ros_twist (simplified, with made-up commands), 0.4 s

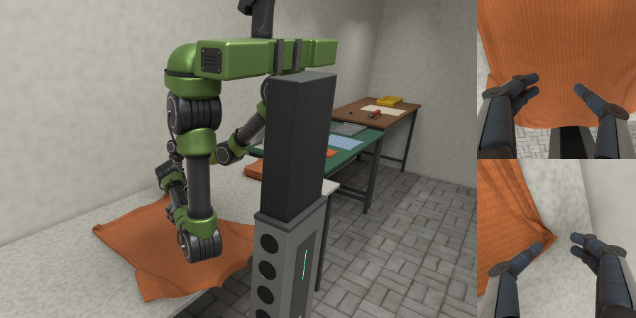R 720 -215 879, 53 0 -85, 81 -27 52, 42, tips 0 -30 146, 12 29 147, -12 29 147. L 353 29 947, 14 0 -99, -21 -98 -3, 54, tips 0 36 146, 12 -35 147, -12 -35 147. Base. Camera -549 850 1670, 57 -74 -36, -79 -62 3

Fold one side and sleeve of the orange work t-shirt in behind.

right_twist: {linear: {x: -0.006, y: -0.003, z: 0.033}, angular: {x: 0.25, y: 0.15, z: -0.47}}
right_gripper: {position: 0.048}
right_thumb: {thumb_x: 0.000, thumb_y: -0.003, thumb_z: 0.000}
right_index: {index_x: 0.000, index_y: 0.006, index_z: 0.000}
right_middle: {middle_x: 0.000, middle_y: 0.007, middle_z: 0.000}
left_twist: {linear: {x: 0.000, y: 0.000, z: 0.000}, angular: {x: 0.00, y: 0.00, z: 0.00}}
left_gripper: {position: 0.054}
left_thumb: {thumb_x: 0.000, thumb_y: 0.000, thumb_z: 0.000}
left_index: {index_x: 0.000, index_y: 0.000, index_z: 0.000}
left_middle: {middle_x: 0.000, middle_y: 0.000, middle_z: 0.000}
cmd_vel: {linear: {x: 0.000, y: 0.000}, angular: {z: 0.000}}
